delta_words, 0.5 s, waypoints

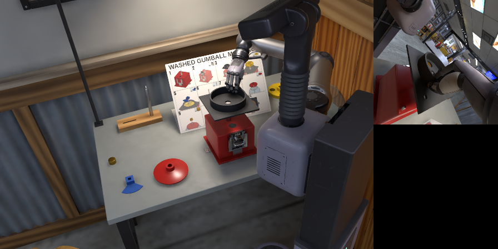R 108 731 1125, -14 94 -31, -43 -34 -83, 0, tips 12 32 104, 17 43 105, 3 43 105, -11 46 102. Base. Camera 1715, -7 61 79, 99 11 0

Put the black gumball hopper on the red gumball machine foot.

R down 13 near 2 tipaway 1 ccw 1 tipright 1 open 1t501531483i498476486m501495497r501496498 B500500500
